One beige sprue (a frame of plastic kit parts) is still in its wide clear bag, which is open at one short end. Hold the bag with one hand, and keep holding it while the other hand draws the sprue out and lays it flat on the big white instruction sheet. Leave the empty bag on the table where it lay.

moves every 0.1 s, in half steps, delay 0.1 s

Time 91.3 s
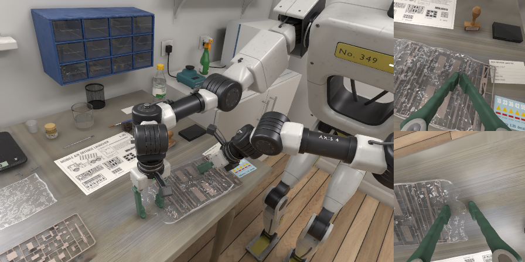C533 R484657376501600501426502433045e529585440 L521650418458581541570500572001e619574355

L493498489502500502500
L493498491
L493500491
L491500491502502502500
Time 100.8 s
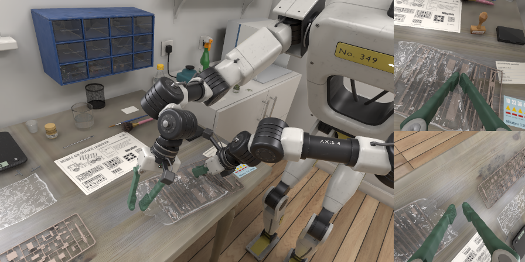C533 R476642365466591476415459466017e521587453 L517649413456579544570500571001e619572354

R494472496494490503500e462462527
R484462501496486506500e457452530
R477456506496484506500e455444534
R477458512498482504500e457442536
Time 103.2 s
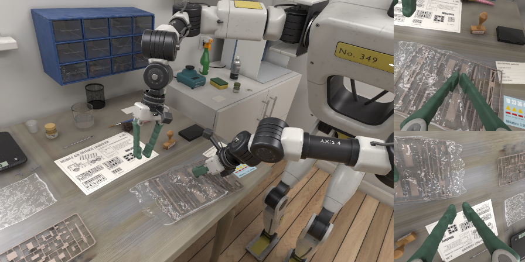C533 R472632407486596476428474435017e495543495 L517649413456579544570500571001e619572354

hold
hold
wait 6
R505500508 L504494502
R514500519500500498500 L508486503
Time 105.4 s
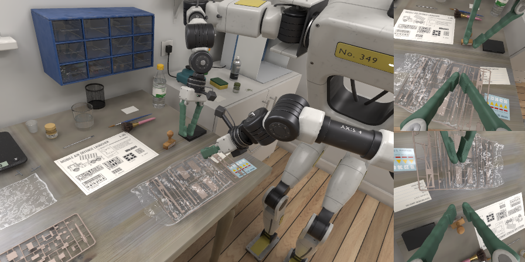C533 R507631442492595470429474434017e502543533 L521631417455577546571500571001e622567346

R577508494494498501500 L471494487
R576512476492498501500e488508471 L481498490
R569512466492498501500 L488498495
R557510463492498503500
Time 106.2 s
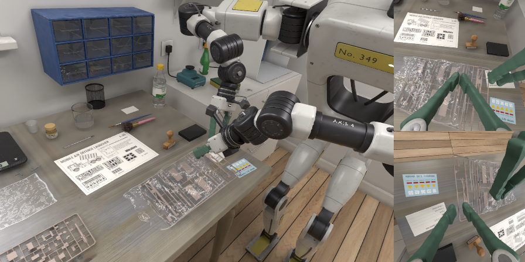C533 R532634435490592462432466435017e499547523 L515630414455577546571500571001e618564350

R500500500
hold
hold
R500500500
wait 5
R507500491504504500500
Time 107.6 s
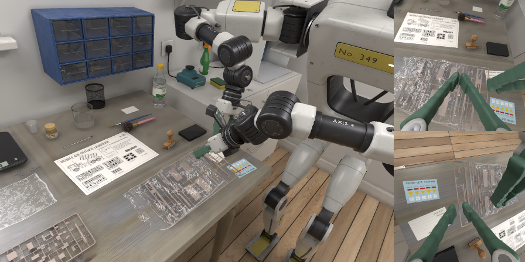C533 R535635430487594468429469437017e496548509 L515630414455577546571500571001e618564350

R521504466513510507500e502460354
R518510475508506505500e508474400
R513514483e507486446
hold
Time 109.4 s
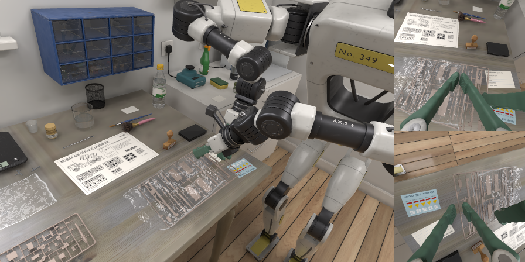C533 R539639423482595476426470439017e497541478 L515630414455577546571500571001e618564350

R498516496e502500496
R498512498e500496498
R498506500e502494498
Re500498502
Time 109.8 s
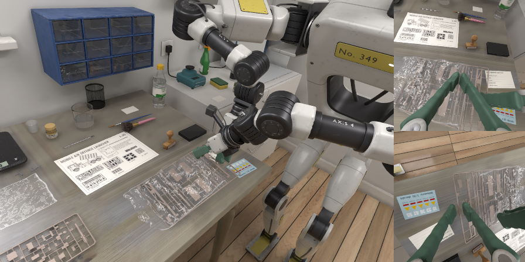C533 R539642422482595476426471439017e497540477 L515630414455577546571500571001e618564350

hold
R500500500
hold
R500500500502500500484
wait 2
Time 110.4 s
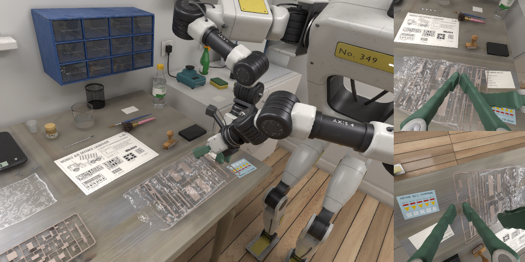C533 R539642422482595476426471439017e497539476 L515630414455577546571500571001e618564350

hold
hold
hold
hold
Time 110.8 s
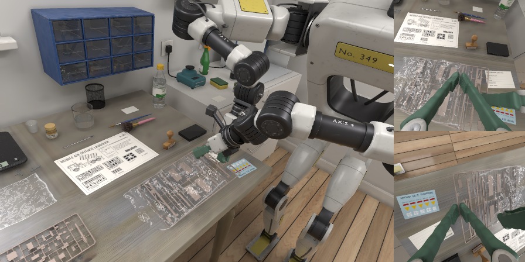C533 R539642422482595476426471439002e497539476 L515630414455577546571500571001e618564350

hold
hold
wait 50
R504492504501500494500 L493502493502498502500
R507484509501498490500 L485506487504498504500
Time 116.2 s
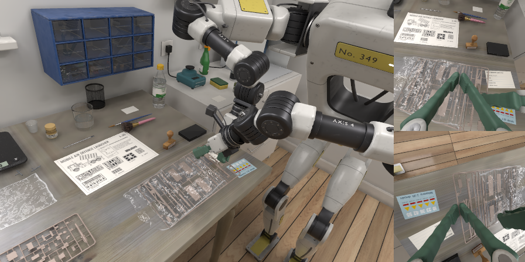C533 R539642422482596477426471439001e497539476 L515630414455576546571500571001e618564350

R509478511503498488500 L481508482505498506500
R509478511503498488500 L481506484505498506500
R509476509503498488500 L481506484506498504500
R509476511503498488500 L483508487506498504500
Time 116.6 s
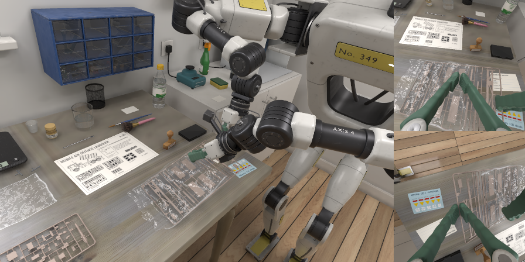C533 R541637424491597478425478437001e496537483 L511631411451573548570500572001e619566349

R507476511505498488500 L483508487503496506500
R507474511505498488500 L483508485503496506500
R507472511505498488500 L481506484504496504500
R507470511505498490500 L483506485504496504500
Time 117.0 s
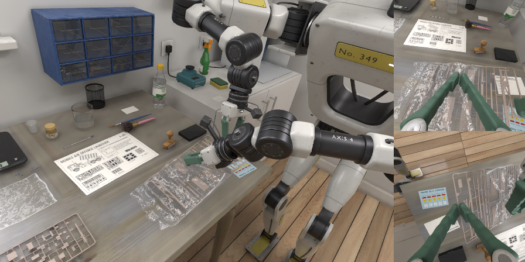C533 R542631427499598481424487436001e495533489 L508633408447569549568500573001e620568350

R505468510505500490500 L481506486504496504500
R507468511505500490500 L483508485504496504500
R507466513505498490500 L481510484502496504500
R509464513505498490500 L481510482502494504500
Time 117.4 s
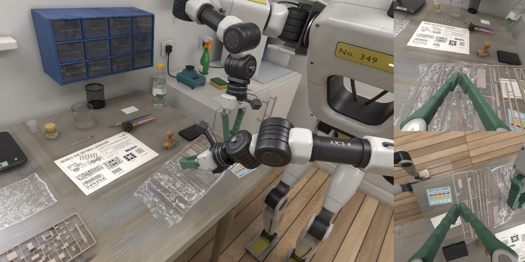C533 R543624428505598483424493435001e495529494 L505634406445567550567499575001e620569351

R509462513505498490500e504472518 L480508480502494504500
R505464508505498492500 L485508489502496504500
R502478504 L492504495
R500492502502500498500 L498504498
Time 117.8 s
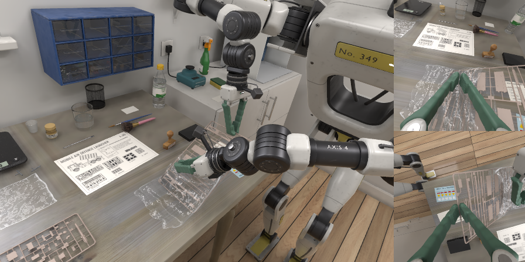C533 R544617431512598487425500434000e496524498 L501636403442564549564500577001e619570352

hold
hold
hold
hold
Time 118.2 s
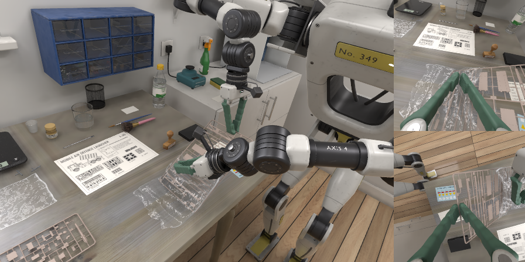C533 R544617431512598487425500434000e496524499 L501636402441564549564500577001e619570353

hold
hold
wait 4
R498478502 L493504493502498500500
R497458506e507464515 L487508489502494502500
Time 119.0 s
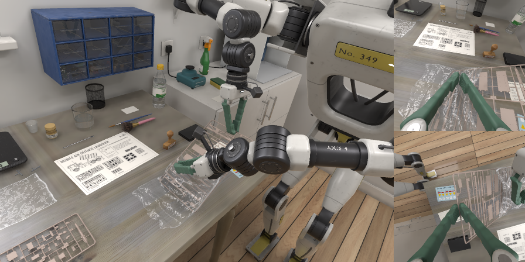C533 R544616431512598487425501434000e496524499 L501636402441564549564500577001e619571352

R495452508500498500500e510448519 L485510489502494504500
R497454506 L487510491502494502500
R498456504 L489510493502496502500
R496462504500498500500 L491510493502496502500
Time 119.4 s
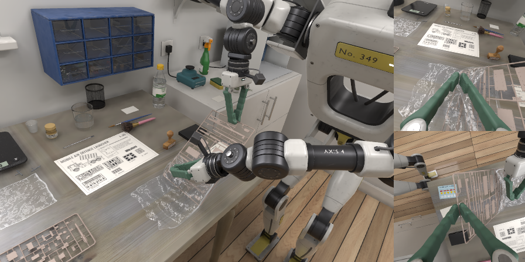C533 R543606432512598487425500433000e497515502 L498638400438563548561499579001e619572354

R496466504 L493512493502496502500
R498466504 L493512491
R500466504502498498500 L493514489500498504500
R502468504 L493514487500496504500
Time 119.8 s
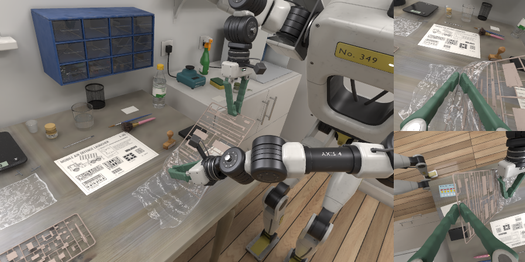C533 R542599432511598487426500433000e498512505 L497639400437561548560499580001e619573356

R502468504500496498500 L493518487
R504470504 L493518487500496502500
R504472504 L493520485
R504474502 L495520488
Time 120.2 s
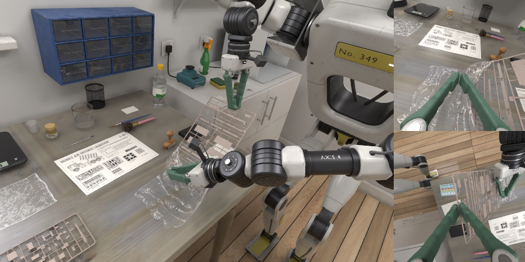C533 R542594433512598488427500432000e499510506 L496641399435559548559499581001e619575356

R498486500
L500502500500500502500
hold
hold
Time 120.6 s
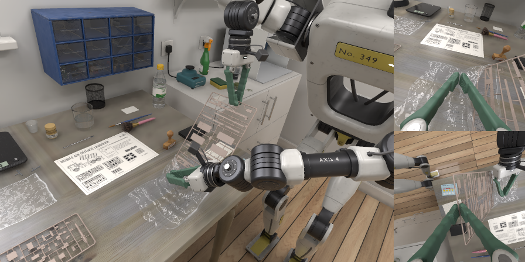C533 R541591433513598487427501432000e500508507 L496643398435559548559499581001e619575357

hold
hold
hold
hold
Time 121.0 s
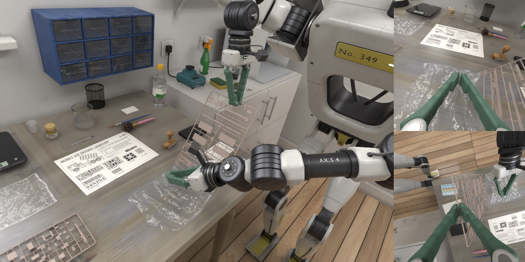C533 R541591433513598487427501432000e500509507 L496643398435559548559500581001e619576357

hold
hold
R494478497498500504500
R486456495496500506500
R483448491493500507500
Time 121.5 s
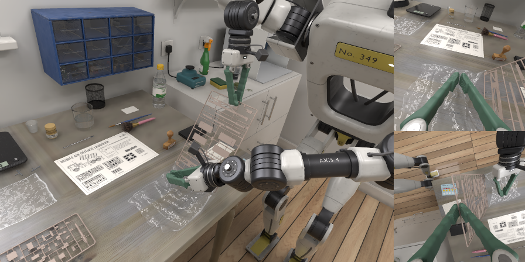C533 R541590433512598487427499432000e500508508 L496643398435559548559500581001e619576357

R481452488493500507500
R479458486493500509500
R477462484493498509500
R475466484493498509500
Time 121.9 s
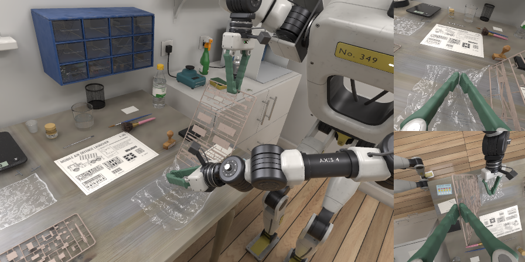C533 R537579430506598482427492432000e502504510 L496643398435559548559500581001e619576357

R472468480491498509500e507484509
R470472477491498509500
R472476478491498509500
R481486484494500505500
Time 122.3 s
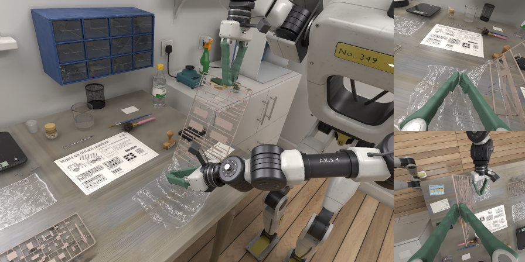C533 R531572426500597476429483431000e503500511 L496643398435559548559500581001e619576357

hold
hold
hold
R500498500
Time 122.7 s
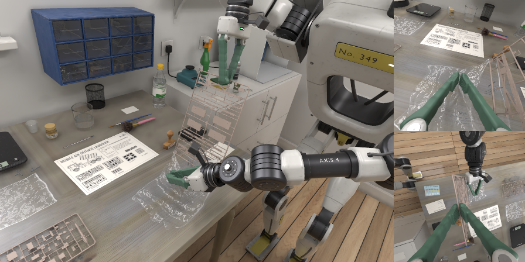C533 R529571424498596473430479432000e503500511 L496643398435559548559500581001e619576357

hold
R488498495498494502500
R471494487496486506500
R457492482495480508500
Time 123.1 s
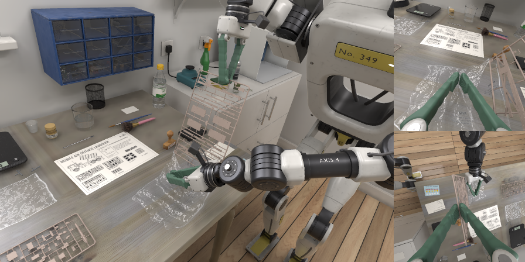C533 R528570424497596473431479431000e503501511 L496643398435559548559500581001e619576357

R454492480495478508500
R454494478493480507500
R454494478491480507500
R456496478491480507500e499508510
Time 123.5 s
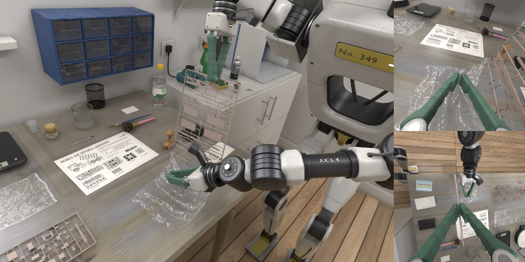C533 R518569419498595469443473422000e502503512 L496643398435559548559500581001e619576357

R458496478493482507500e499504506
R460496477491484507500e500506504
R462498477491484507500
R462498477491484507500
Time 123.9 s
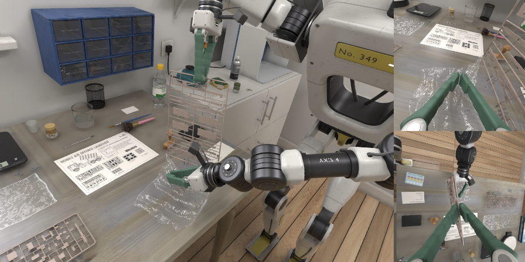C533 R509568415498593463456466417000e502505514 L496643398435559548559500581001e619576357

R462498477492484505500
R469498481494488503500
R485500491
R496500498498500502500
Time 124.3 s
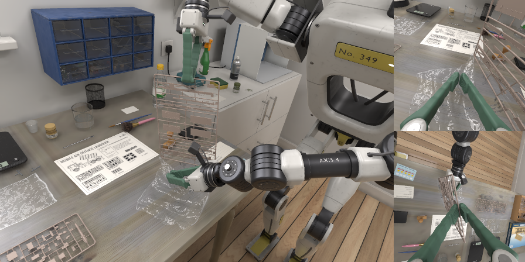C533 R501568410500591458467460414000e501507514 L496643398435559548559500581001e619576357

hold
hold
hold
hold
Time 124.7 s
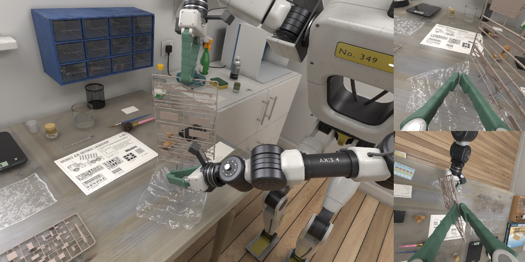C533 R501568410499590457468459415000e501508514 L496643398435559548559500581001e619576357

hold
hold
hold
hold
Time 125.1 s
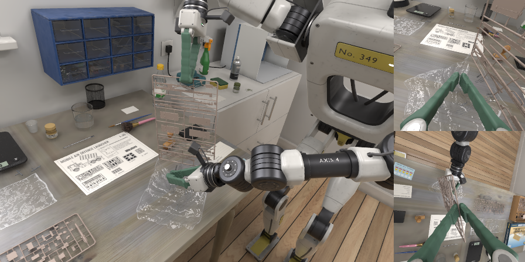C533 R501568410499590457467459415000e501508514 L496643398435559548559500581001e619576357

hold
hold
hold
hold
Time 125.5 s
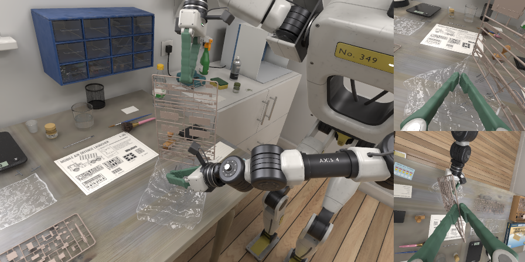C533 R501568410499590457467459415000e501508514 L496643398435559548559500581001e619576357

hold
hold
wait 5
R502498500
R502496498 L500504500
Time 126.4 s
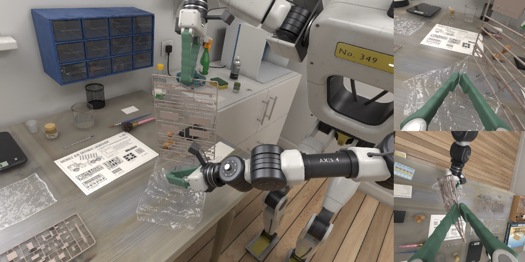C533 R501568410499590457467459415000e501508514 L496643398435559548559500581001e619576357

R502490498 L500510500
R504484498498500502500 L502518502
R504478496496500502500 L502524502
R506474497 L502528502
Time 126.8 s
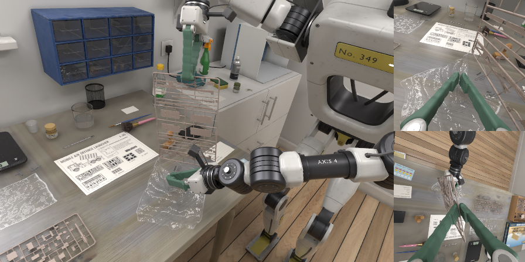C533 R502565409498590456468458415000e501507514 L496646398435559548559499581001e619576358

R506474497498500500500 L500528502
R504482498498500502500 L500520500
R502488498 L500514500
hold
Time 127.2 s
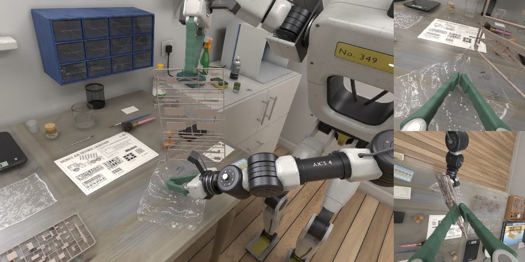C533 R503561409498589455468456416000e502505514 L496651398435559548559499581001e618578362

hold
hold
hold
hold
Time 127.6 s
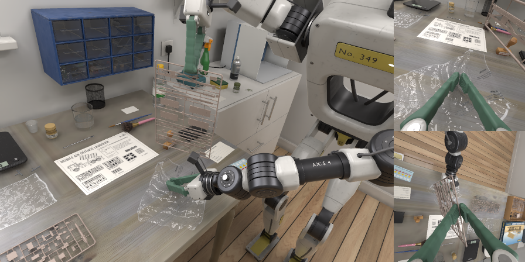C533 R503560408497589455468456416000e502505514 L496651399435559548559500581001e618578362

hold
hold
hold
hold
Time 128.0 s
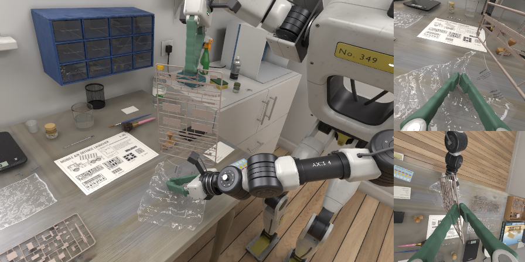C533 R503560408498589455468456416000e502505514 L496651399435559548559500581001e618578362

hold
hold
hold
hold
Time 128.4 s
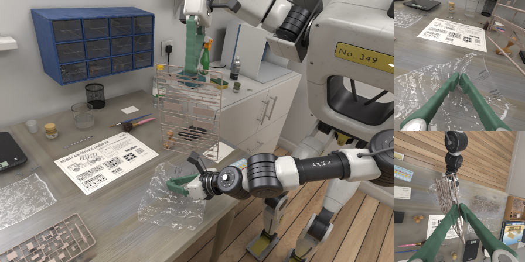C533 R503560408498589455468456416000e502505514 L496651399435559548559500581001e618578362

hold
hold
hold
hold
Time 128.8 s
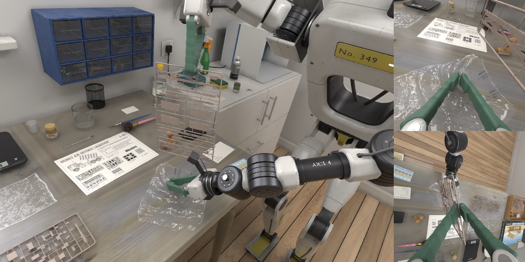C533 R503560408498589455468456416000e502505514 L496651399435559548559500581001e618578362

hold
hold
hold
hold
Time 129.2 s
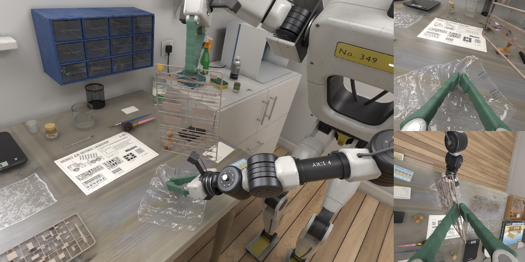C533 R503560408498589455468456416000e502505514 L496651399435559548559500581001e618578362

hold
hold
hold
hold
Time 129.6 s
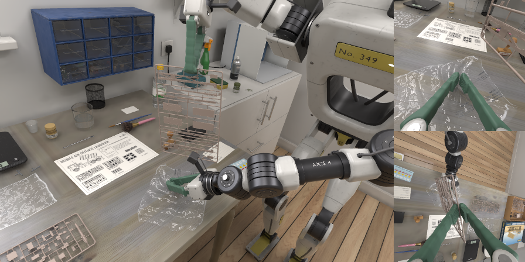C533 R503560408498589455468456416000e502505514 L496651399435559548559500581001e618578362

hold
hold
hold
hold
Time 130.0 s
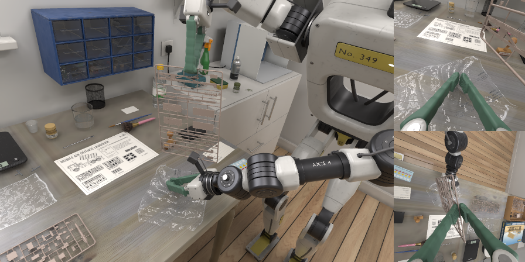C533 R503560408498589455468456416000e502505514 L496651399435559548559500581001e618578362

hold
hold
hold
hold
